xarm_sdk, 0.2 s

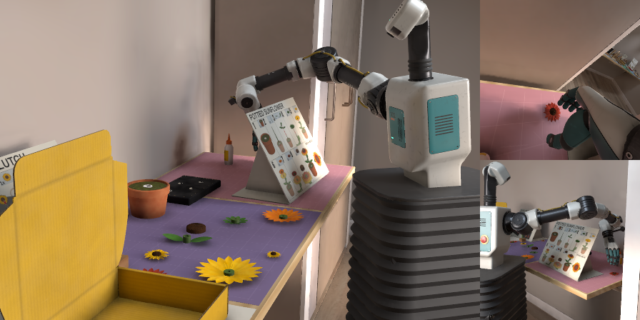R 312 -623 71, 0 -1 -100, -90 -43 1, 62, tips 15 8 124, 21 85 125, 4 85 125, -12 86 122, -28 88 109. Base. Camera 949 1559 573, -24 -94 -24, -97 24 2
arm.set_servo_cartesian([312.3, -623.0, 70.6, 179.5, -0.5, -64.3])
arm.set_gripper_position(549)
arm.move_thumb(15.0, 8.1, 124.4)
arm.move_index(21.2, 84.9, 125.2)
arm.move_middle(4.4, 85.1, 125.2)
arm.move_ring(-12.3, 85.8, 121.7)
arm.move_little(-27.6, 88.2, 109.0)
base.move(0.0, 0.0, 0.0)

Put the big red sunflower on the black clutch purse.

arm.set_servo_cartesian([313.9, -623.8, 69.2, 179.6, -0.5, -64.3])
arm.move_thumb(15.1, 8.5, 124.4)
arm.move_index(21.2, 85.1, 125.2)
arm.move_middle(4.4, 85.3, 125.2)
arm.move_ring(-12.3, 86.5, 121.6)
arm.move_little(-27.5, 88.3, 109.0)
base.move(16.6, 14.0, -2.4)
